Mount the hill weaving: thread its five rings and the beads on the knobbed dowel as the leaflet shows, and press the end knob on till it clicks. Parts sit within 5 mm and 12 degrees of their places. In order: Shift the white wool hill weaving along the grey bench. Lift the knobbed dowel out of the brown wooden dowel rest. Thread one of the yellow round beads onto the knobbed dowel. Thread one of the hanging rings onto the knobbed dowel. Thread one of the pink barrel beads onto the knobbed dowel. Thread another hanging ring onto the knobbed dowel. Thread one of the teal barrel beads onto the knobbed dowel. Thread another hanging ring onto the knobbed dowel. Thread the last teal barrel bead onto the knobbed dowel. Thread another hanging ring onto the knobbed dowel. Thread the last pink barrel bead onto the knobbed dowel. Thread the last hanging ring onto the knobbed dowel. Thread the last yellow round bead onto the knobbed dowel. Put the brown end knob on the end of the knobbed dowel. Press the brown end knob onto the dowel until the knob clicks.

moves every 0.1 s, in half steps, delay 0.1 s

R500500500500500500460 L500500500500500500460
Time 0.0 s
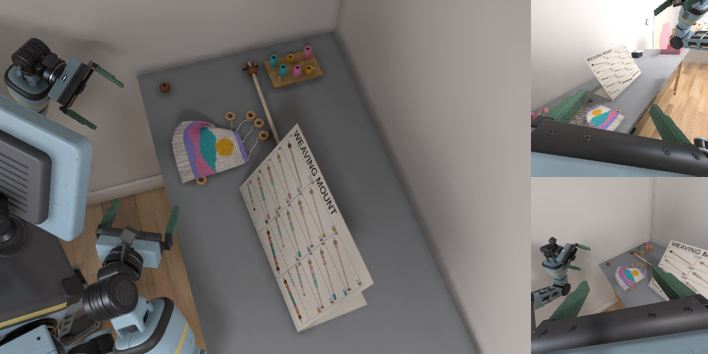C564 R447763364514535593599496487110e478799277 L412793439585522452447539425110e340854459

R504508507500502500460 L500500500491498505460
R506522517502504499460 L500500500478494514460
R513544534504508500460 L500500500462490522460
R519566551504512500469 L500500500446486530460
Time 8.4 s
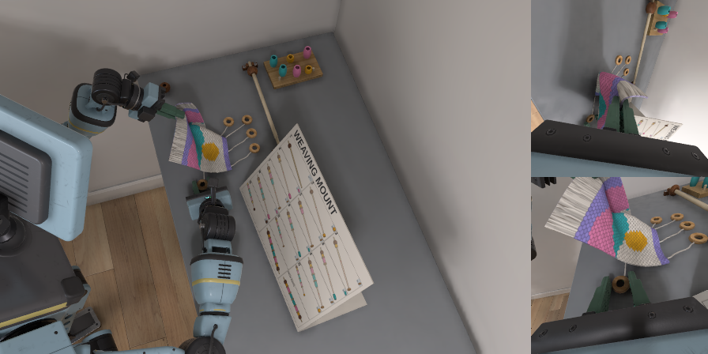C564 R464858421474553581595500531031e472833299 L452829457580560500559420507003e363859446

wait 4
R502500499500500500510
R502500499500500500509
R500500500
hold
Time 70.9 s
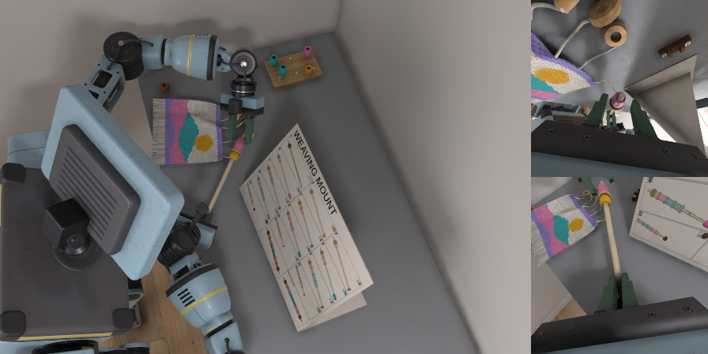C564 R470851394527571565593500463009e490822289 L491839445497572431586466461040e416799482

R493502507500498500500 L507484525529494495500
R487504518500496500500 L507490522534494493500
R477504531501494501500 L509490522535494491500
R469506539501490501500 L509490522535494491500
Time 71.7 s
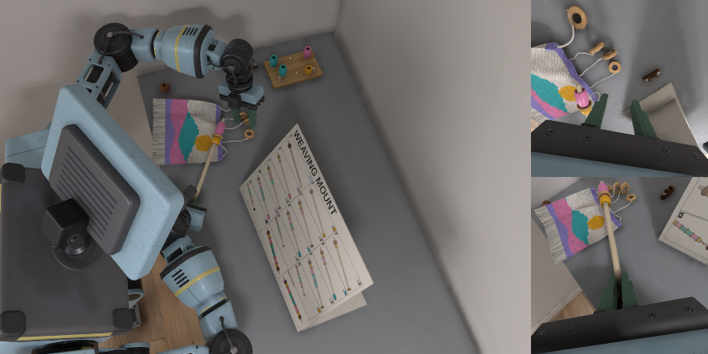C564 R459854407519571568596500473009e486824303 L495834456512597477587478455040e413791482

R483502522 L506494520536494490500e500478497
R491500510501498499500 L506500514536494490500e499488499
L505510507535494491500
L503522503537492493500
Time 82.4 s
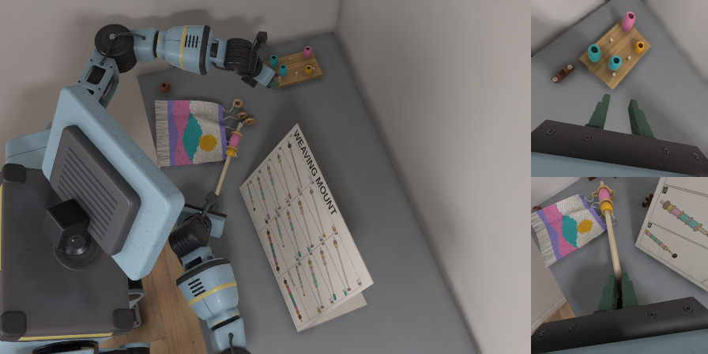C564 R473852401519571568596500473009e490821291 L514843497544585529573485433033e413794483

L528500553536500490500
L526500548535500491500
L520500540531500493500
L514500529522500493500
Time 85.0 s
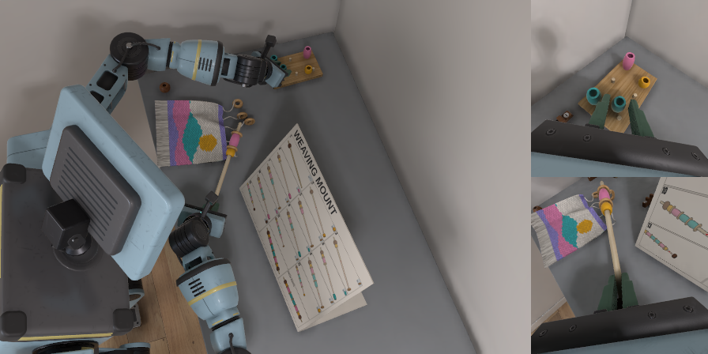C564 R473852401519571568596500473009e490821291 L523851512550568553573500431033e420798480

L503508503
hold
hold
hold
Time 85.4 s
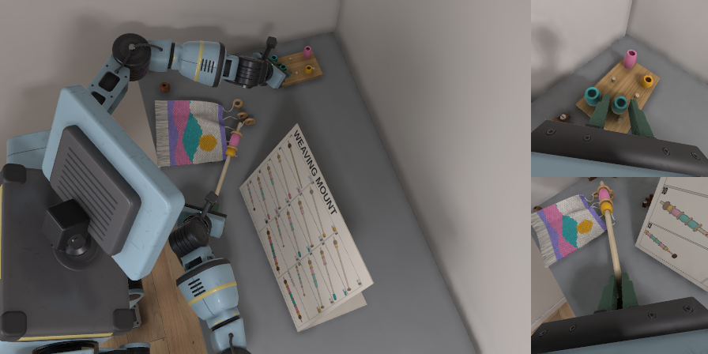C564 R473851401519571568596500473009e490821291 L524852513550568553572500431033e421798480

L500500500500500500467
hold
hold
hold
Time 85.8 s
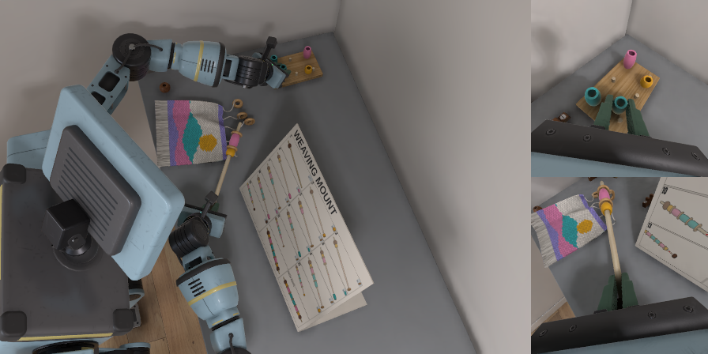C564 R473851401519571568596500473009e490821291 L524852513550568553572500431023e421798480

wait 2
L500492500
L500482500
L498468496497500500500
L495462493493500502500
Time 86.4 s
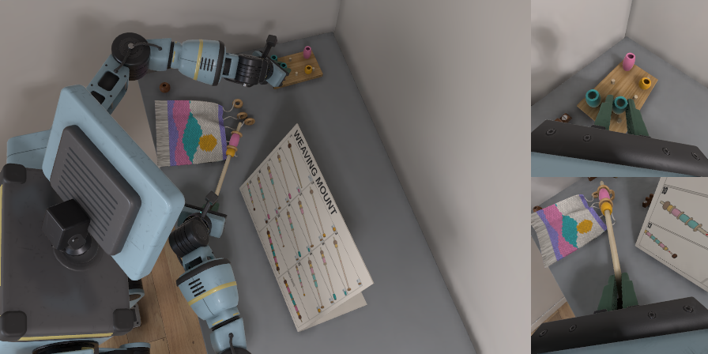C564 R473851401519571568596500473009e490821291 L524849513550568553572500431023e420798480

L491470483483500504500
L485488472475500507500
L480500465468500508500
L479504461465500509500
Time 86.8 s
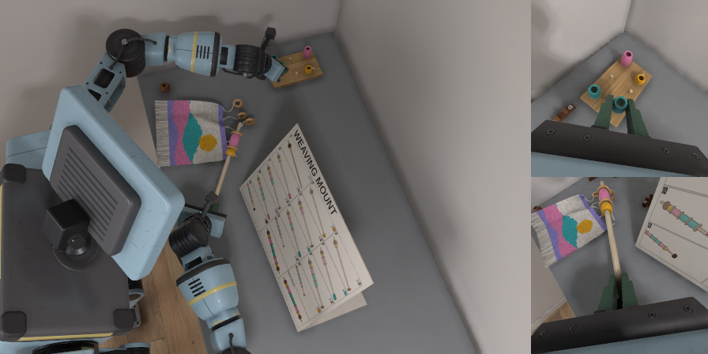C564 R473851401519571568596500473009e490821291 L521844508548577542572492431023e418795481

L476508461464500510500
L476508459464502510500
L476508459462502509500
L476506459461500510500
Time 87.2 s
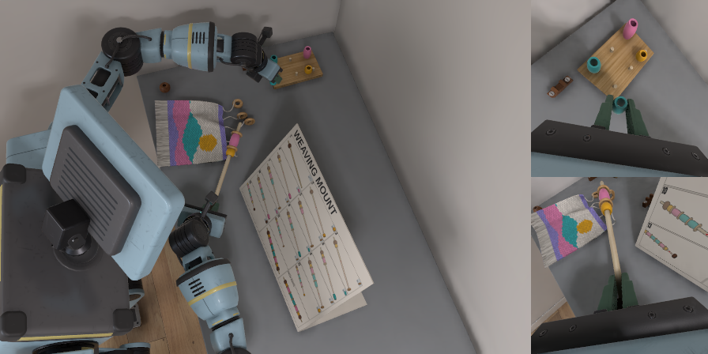C564 R473851401519571568596500473009e490821291 L515846498541590515573477435023e415795482

L477506460462500511500
L476506459464500510500e496498502
L476504459464500510500
L476502459464500510500
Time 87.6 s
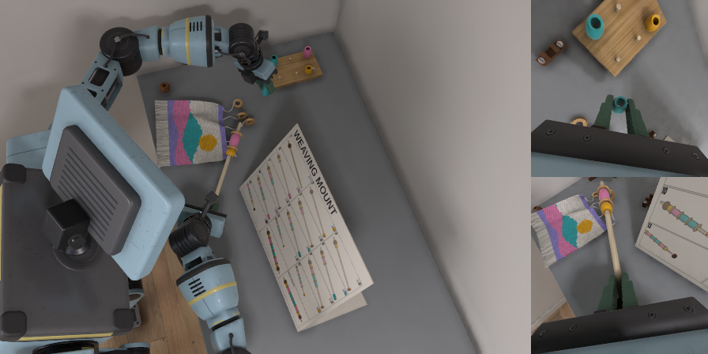C564 R473851401519571568596500473009e490821291 L509847489534593489575466443023e415795482

L477504460462500509500
L477504460462502509500
L476502459464502510500
L476500459464500510500
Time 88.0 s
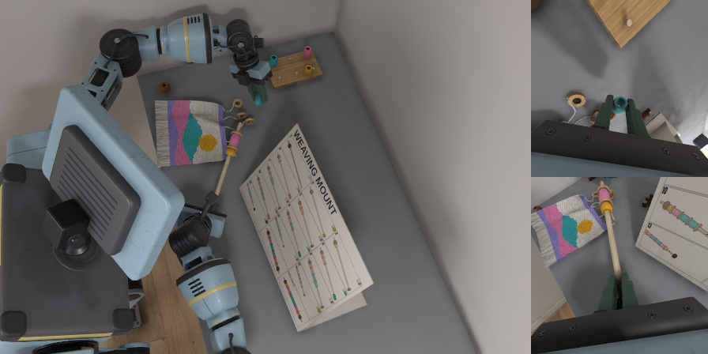C564 R473852401519571568596500473009e490821291 L504847480527589463577457454023e414798483

L476500459462500509500
L477500460464500510500
L479500464466502510500
L480498468469502507500
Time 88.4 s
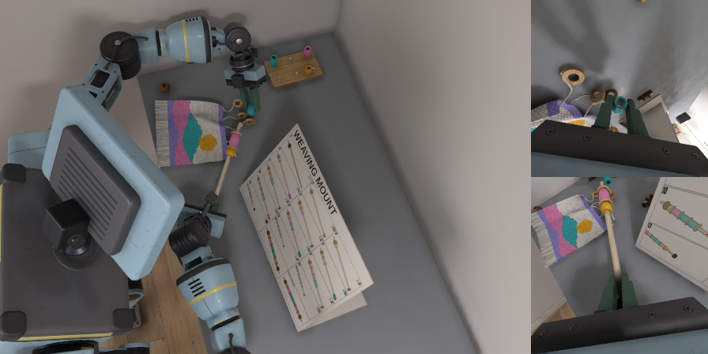C564 R473851401519571568596500473009e490821291 L499847472521579442580452465023e413800483

L486498477479500505500
L491500486486500503500
hold
hold
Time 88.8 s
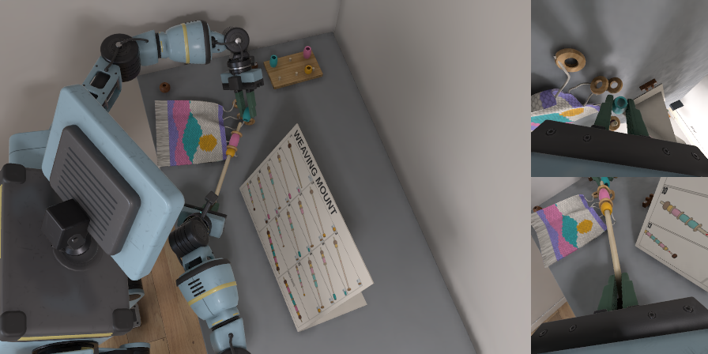C564 R473851401519571568596500473009e490821291 L497847468518570431582450471023e413803483

hold
hold
hold
hold
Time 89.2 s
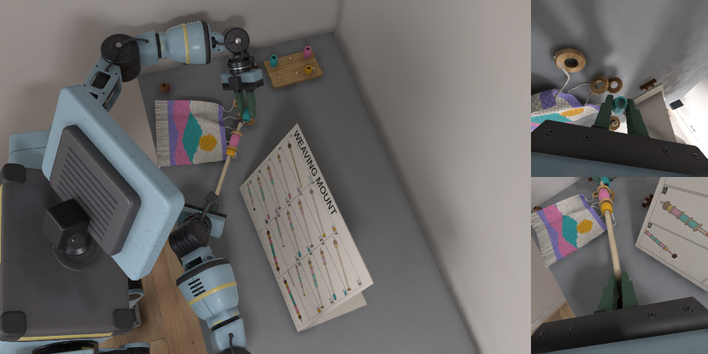C564 R473851401519571568596500473009e490821291 L497847468518570431582450471023e413803483

hold
hold
hold
hold
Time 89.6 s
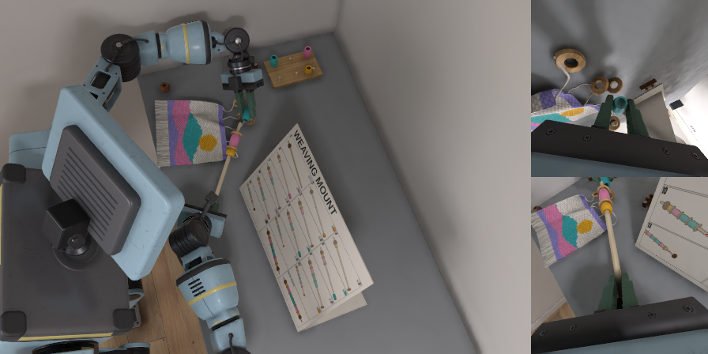C564 R473851401519571568596500473009e490821291 L497847468518570431582450471023e413803483

hold
hold
hold
hold
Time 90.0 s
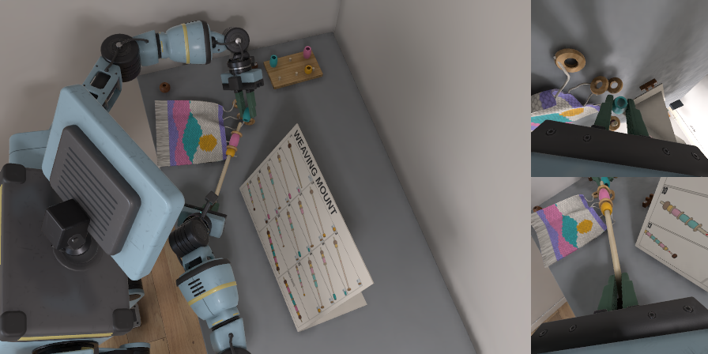C564 R473851401519571568596500473009e490821291 L497847468518570431582450471023e413803483

L496492496
L491484492
L488478486
L487478485499500501500
L488486484
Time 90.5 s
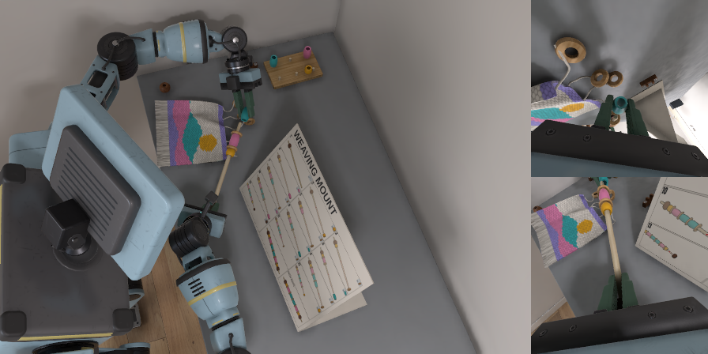C564 R473851401519571568596500473009e490821291 L495843465518570431582450471023e410801484

L492494482
L493500478
L492502468
L488504457
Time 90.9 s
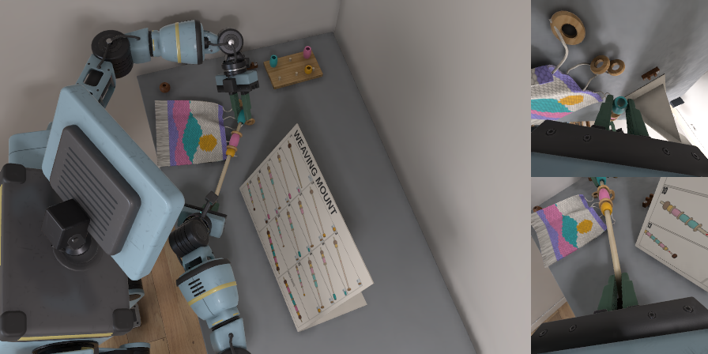C564 R473851401519571568596500473009e490821291 L493842461518570431582451471023e406801485

L487504450
L487504455
L492504468
L495502485
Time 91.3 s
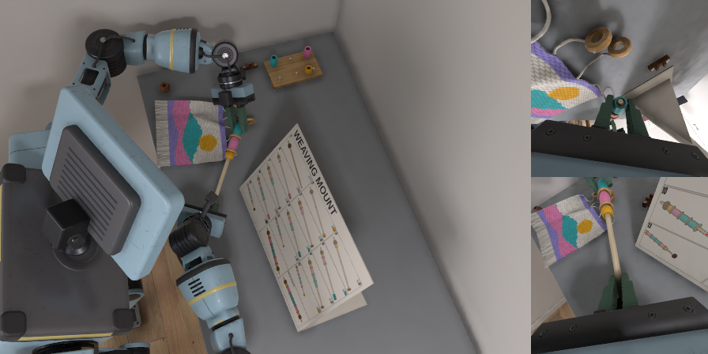C564 R473851401519571568596500473009e490821291 L490843452518570431582451471023e403802486

hold
hold
hold
hold
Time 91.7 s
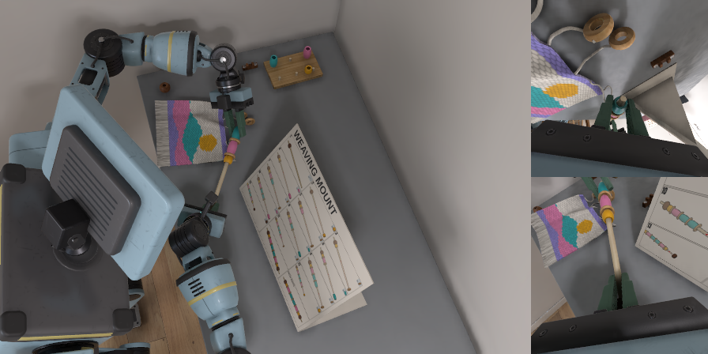C564 R473851401519571568596500473009e490821291 L489843450518570431582451471023e403802486

hold
hold
hold
hold
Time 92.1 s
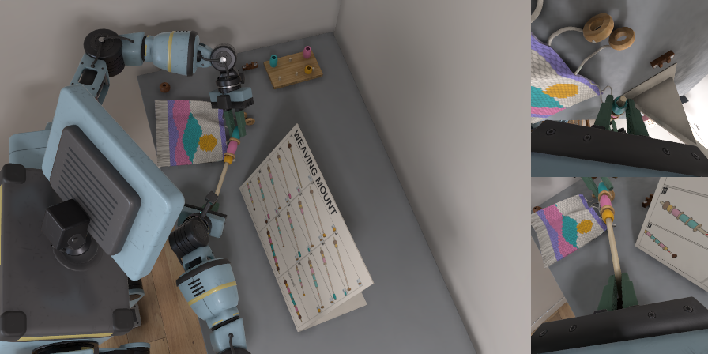C564 R473851401519571568596500473009e490821291 L489843450518570431582451471023e403802486

hold
hold
hold
hold
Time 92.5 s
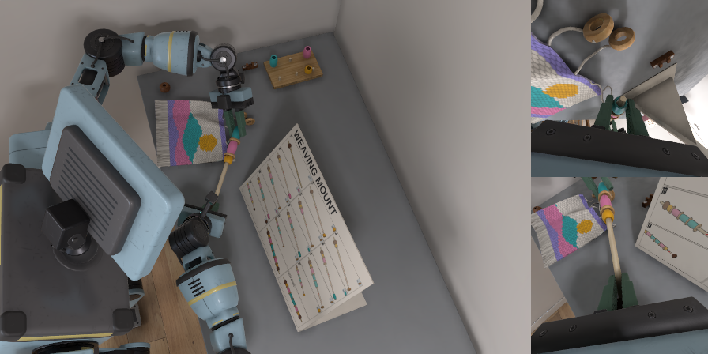C564 R473851401519571568596500473009e490821291 L489843450518570431582451471023e403802486

hold
hold
hold
L500500500500500500517
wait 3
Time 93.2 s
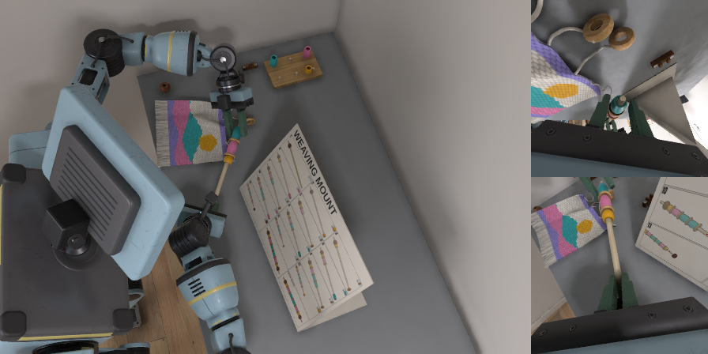C564 R473852401519571568596500473009e490821291 L489843450518570431582451471040e403802486

L499496504
L498488511e494492500
L498480520503498500500e496484502
L497476527508498500500e493484502
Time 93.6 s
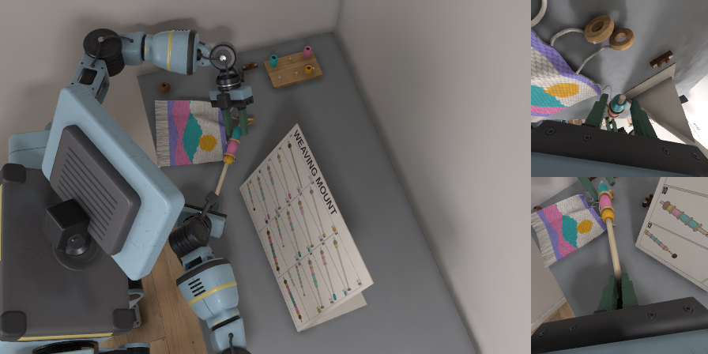C564 R473851401519571568596500473009e490821291 L489842451518570431582450472040e402801486

L500476527518498498500e494490500
L509482522528498496500
R496500502 L513490518534496496500
R489502503 L515492516535494497500
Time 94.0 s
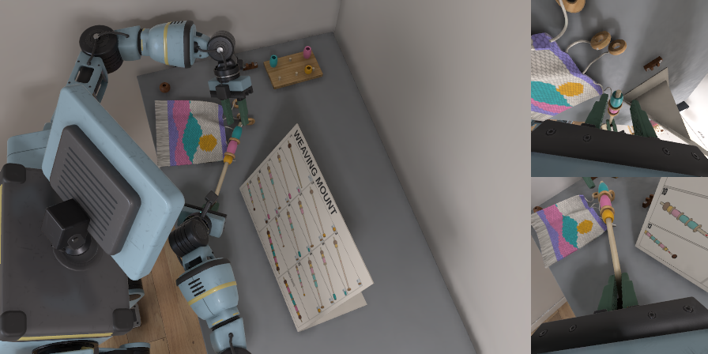C564 R473851401519571568596500473009e490821291 L490837457521580444582454465040e402797486

R476502511 L515490516538494497500
R461506519 L516492515538496497500
R450508522 L518492516537496496500
R442508525 L516490518537494496500
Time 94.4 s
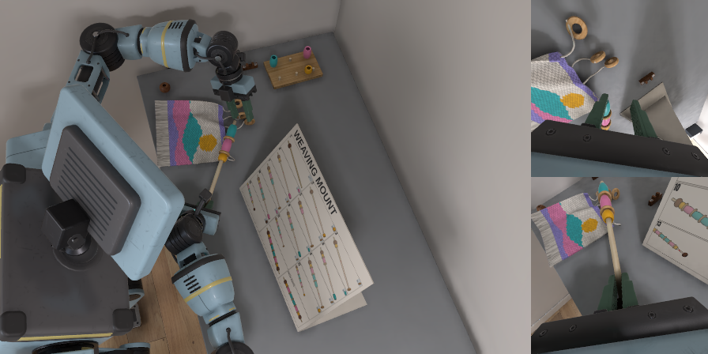C564 R466852404519571568596500473009e488823298 L494836460525592469582463457040e404795485

R442508525e485506549 L515494516538494497500
R444508525 L515500516538496497500
R457504520 L515510516537496496500
R472504512500502500500 L515518516537494496500e517488494
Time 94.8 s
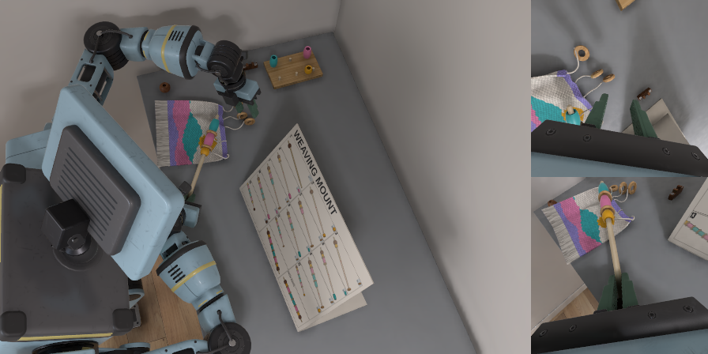C564 R454854409519571568596500473009e485825308 L497835464529596497583473451040e408793484

R485502508 L515522516538494497500e522492493
L515522516538496497500e522498493
L513524515538496497500
L515522516538494497500
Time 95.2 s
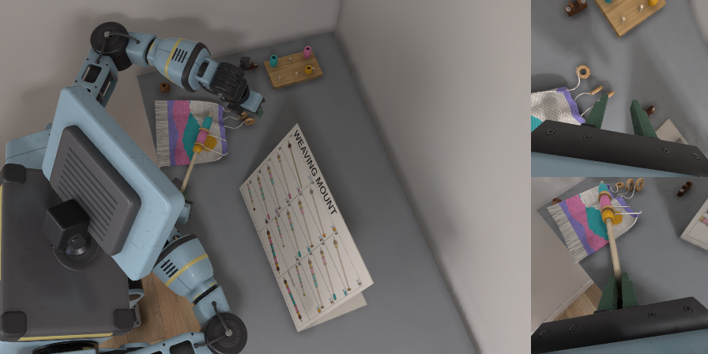C564 R451854410520571568596500472009e484825310 L500839467531592522584484449040e411792483

L513522515537494496500
L513522515537496496500
L510526512530496497500
L507530507521498498500
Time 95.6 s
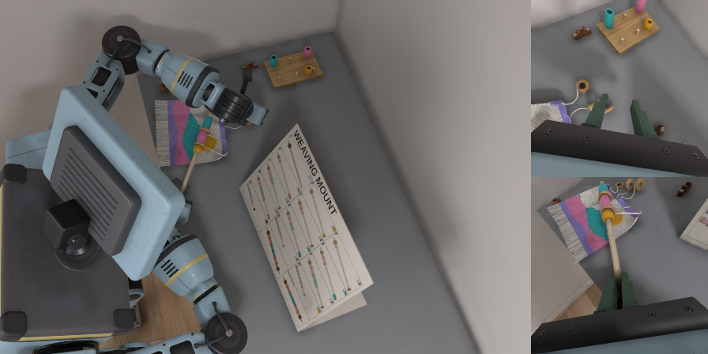C564 R451854410520571568596500472009e484825310 L504845471532580551586497450040e420793480

L503532500513498498500
L502530491
L501522482
L500510473
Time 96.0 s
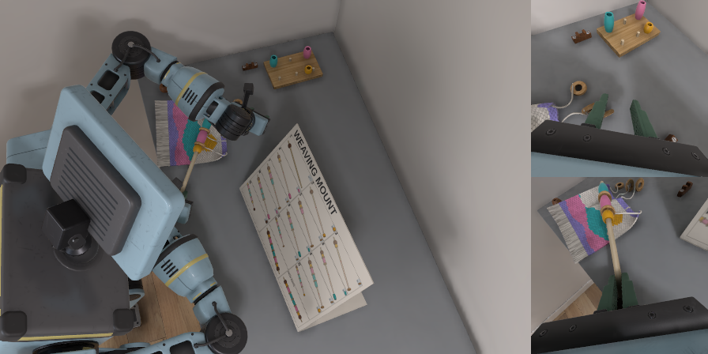C564 R451854410520571568596500472009e484825310 L504851471532575558587500451040e422795479

L497500468e517490491
L493494469e511492494
L483488477e501494499
L470484486
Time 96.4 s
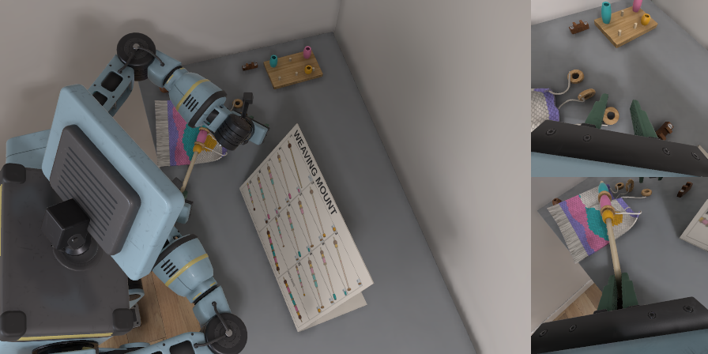C564 R451855410519571568596500472009e484826310 L503851464532575558587500451040e425794478

L469482493
L477488495
L487492499
hold
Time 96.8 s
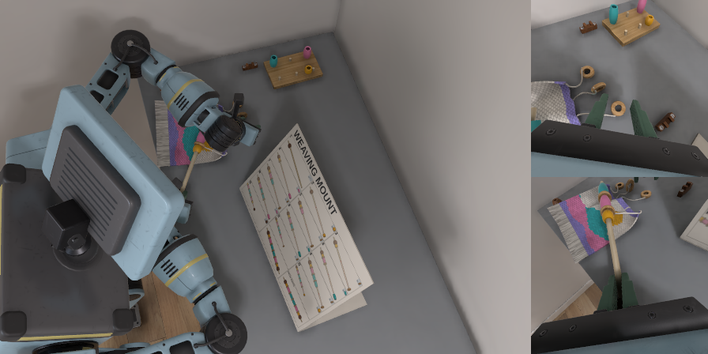C564 R451854410519571568596500472009e484825310 L498848462533575558587500451040e422794479

hold
hold
L503506497
L504514496
L506526497
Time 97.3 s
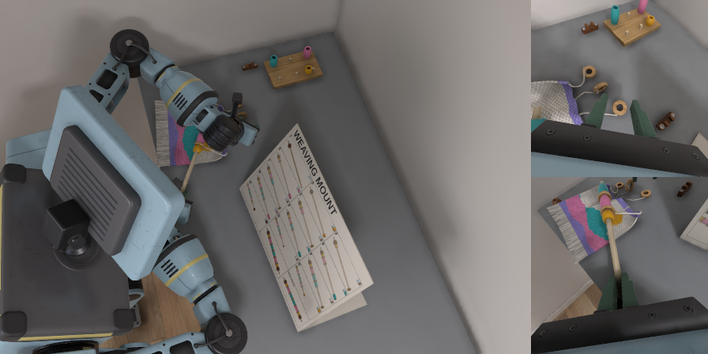C564 R451854410520571568596500472009e484825310 L497848462532575558587500451040e422794479

L507534498
L507534501
L504528504
L502518504
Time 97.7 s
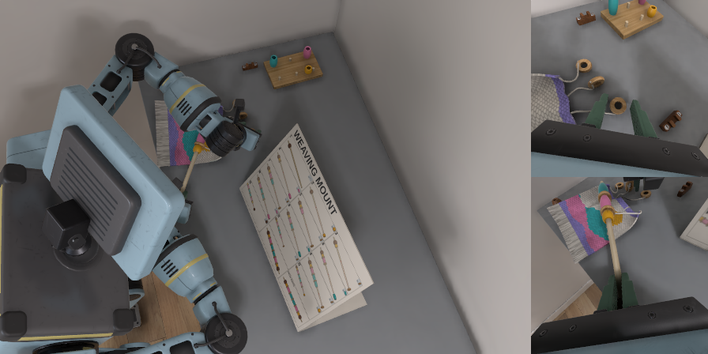C564 R451854410520571568596500472009e484825310 L499855462532575558587500451040e424796479

L503510503
hold
L500502500
hold
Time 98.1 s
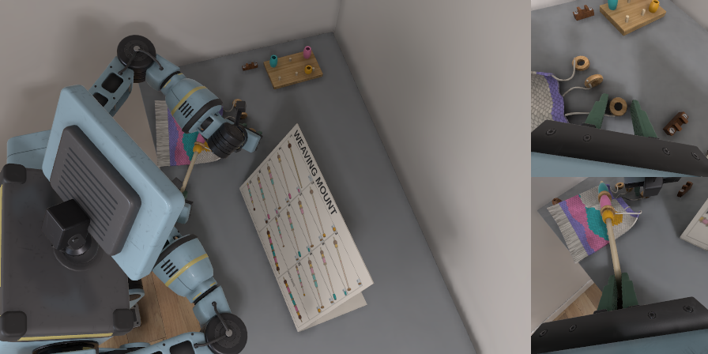C564 R451854410519571568596500472009e484825310 L499857463533575558587500451040e424798478

hold
L500500500499500501460
hold
hold
hold
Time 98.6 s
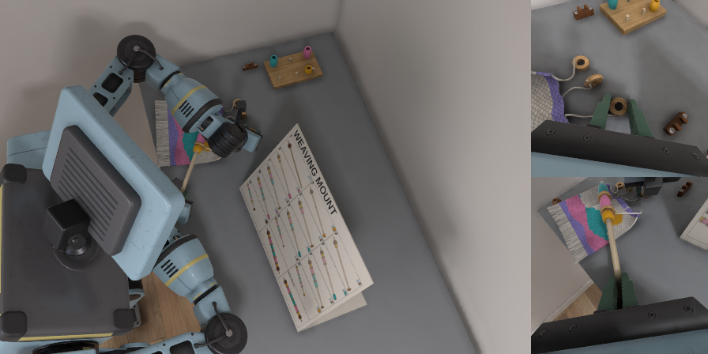C564 R451854410519571568596500472009e484825310 L499857463532576557587500451030e424798478

hold
hold
L500490500
L500480500497502500500
L497476500487502502500
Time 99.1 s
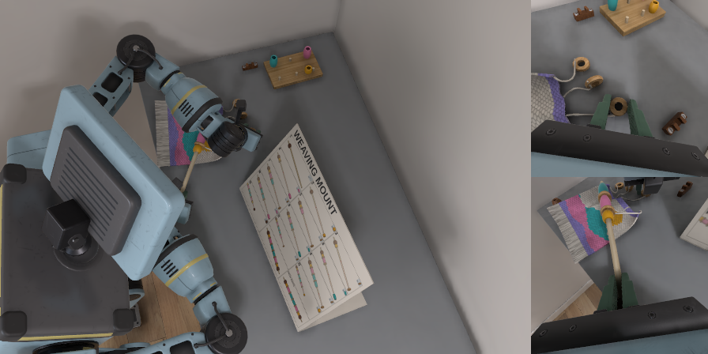C564 R451854410519571568596500472009e484825310 L499855463532576556587500450030e423797479

L496478502479500505500e478484509
L494488503472500507500e474484511
L494498503466502507500e471496511
L494502503462502509500
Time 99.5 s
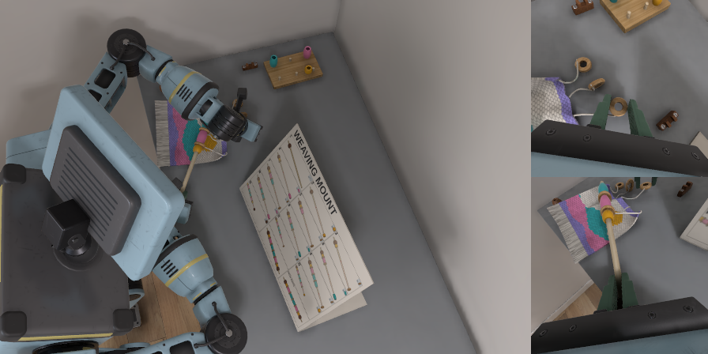C564 R451854410519571568596500472009e484825310 L498853463529587539587494450030e417795481

L493500502461502507500
R503500497 L493502502463502507500
R507498495 L493500502463502507500
R512498492 L494500500462502509500
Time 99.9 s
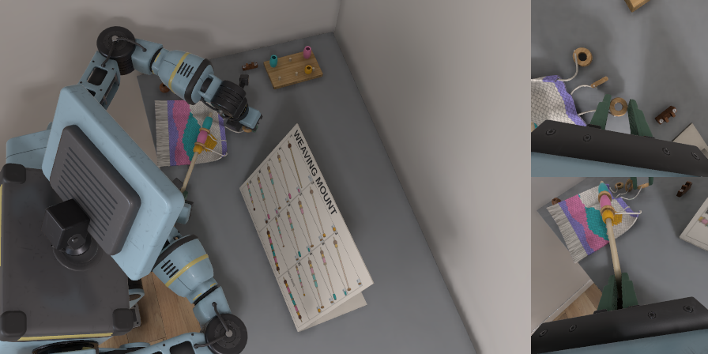C564 R452854410520571568596500472009e484825309 L497853463524596512586485452030e412796483

R517496491 L494498500463502507500
R523496486 L493498502463502507500
R526496483 L493498502462502509500
R526496483 L493498502464502510500
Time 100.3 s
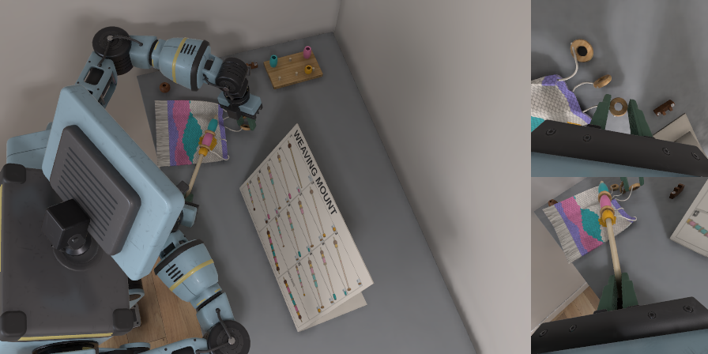C564 R457854407520571568596500472009e486825304 L495852463517597484587477456030e410797484

R528494485 L492496500465502509500
R528494485 L492494500463502507500
R526494486 L493494502462502509500
R528496485e510486474 L493496502462502509500
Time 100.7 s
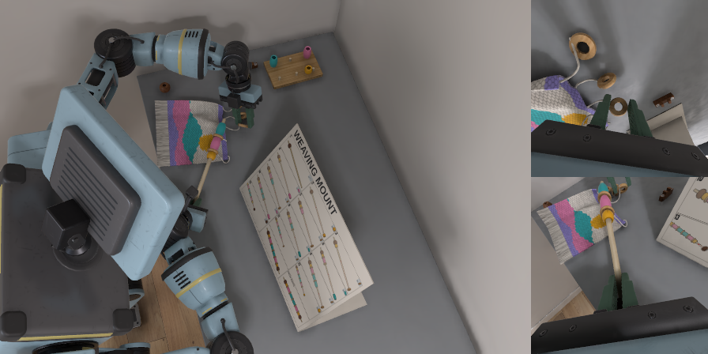C564 R463852404519571568596500472009e488824299 L494851464510590457588471461030e411800484

R528496485e510490471 L493494502463502507500
R525496485501500499500e506494476 L493494502465502509500
R519496488 L493492502465502509500
R514498491 L496494502473502505500
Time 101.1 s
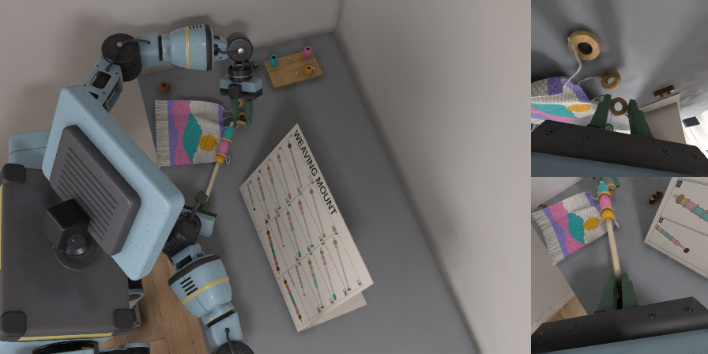C564 R468852401520571568596500472009e489822294 L492850464505577436589467468030e414802483

R508498497 L497498500482500505500
R504498498 L497498500492500503500
hold
hold
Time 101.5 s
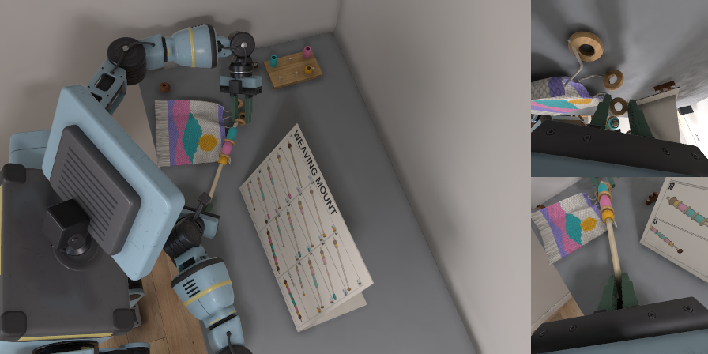C564 R469851400520571568596500472009e490821292 L492849464502569427589466471030e417804481

hold
hold
hold
hold
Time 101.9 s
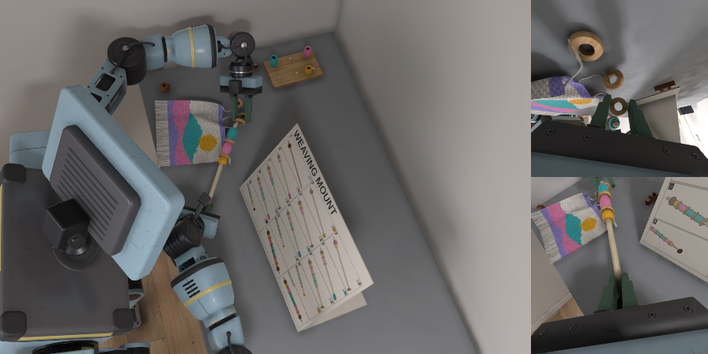C564 R469851400520571568596500472009e490821292 L492849464502569428589466471030e417804481

hold
hold
hold
hold
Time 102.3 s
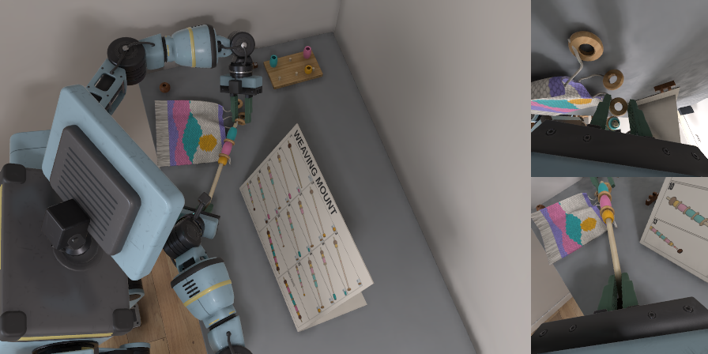C564 R469851400520571568596500472009e490821292 L492849464502569428589466471030e417804481

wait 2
L499494499
L496486496
L493476490
L491470489
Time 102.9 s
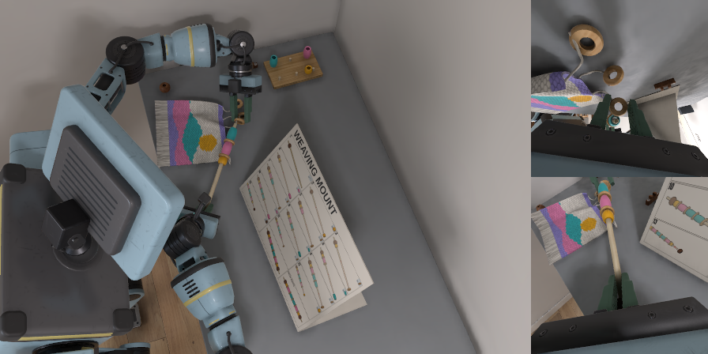C564 R469851400520571568596500472009e490821292 L491847464502569428589466471030e416804482

L491474486e489484506
L492486485
L492496482
L492500476
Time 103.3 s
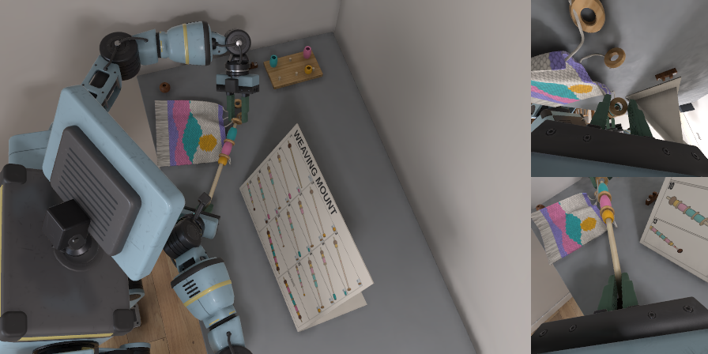C564 R469851400520571568596500472009e490822292 L489842460502569428589466471030e413801483

L491502465
L490504458
L490504464
L492502473
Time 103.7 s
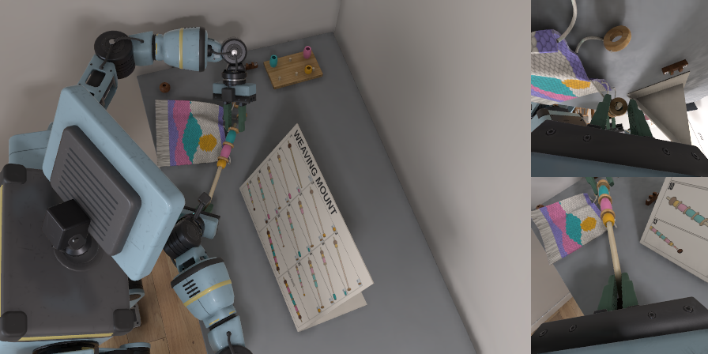C564 R469851400520571568596500472009e490822292 L487843452502569428589466471030e409801484

L495502487
hold
hold
hold
